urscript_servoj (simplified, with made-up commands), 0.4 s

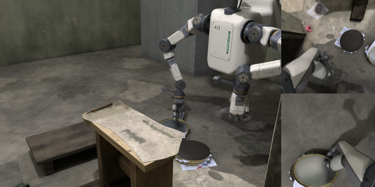R joints 28 56 -125 87 -51 -26 -70, 173 -251 26, 60 59 -55, -38 -39 -84, 0, tips 14 35 124, 21 51 125, 4 50 125, -13 50 123, -28 49 109. L joints 8 84 -41 137 73 -71 98, 198 198 278, -51 -55 -66, -45 -49 75, 22, tips 15 -29 124, 21 -65 125, 4 -66 125, -13 -66 122, -27 -68 109. Torso joints 12. Camera 1148 985 864, -47 -79 -39, -86 52 -2
right: servoj([0.4857, 0.9842, -2.1832, 1.5107, -0.8921, -0.4591, -1.2252])
right: rq_move(254)
right: set_thumb([0.014, 0.035, 0.124])
right: set_index([0.021, 0.051, 0.125])
right: set_middle([0.004, 0.050, 0.125])
right: set_ring([-0.013, 0.050, 0.123])
right: set_little([-0.028, 0.049, 0.109])
left: servoj([0.1370, 1.4689, -0.7210, 2.3846, 1.2696, -1.2312, 1.7018])
left: rq_move(197)
left: set_thumb([0.015, -0.029, 0.124])
left: set_index([0.021, -0.065, 0.125])
left: set_middle([0.004, -0.066, 0.125])
left: set_ring([-0.013, -0.066, 0.122])
left: set_little([-0.027, -0.068, 0.109])
set_torso([0.012])

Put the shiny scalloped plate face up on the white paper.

right: servoj([0.5278, 0.9682, -2.2016, 1.5309, -0.6479, -0.4323, -1.4262])
right: rq_move(255)
right: set_thumb([0.016, 0.047, 0.121])
right: set_index([0.020, 0.046, 0.124])
right: set_middle([0.004, 0.049, 0.124])
right: set_ring([-0.012, 0.045, 0.121])
left: servoj([0.1374, 1.4697, -0.7203, 2.3853, 1.2710, -1.2319, 1.7022])
left: rq_move(196)
left: set_thumb([0.015, -0.028, 0.124])
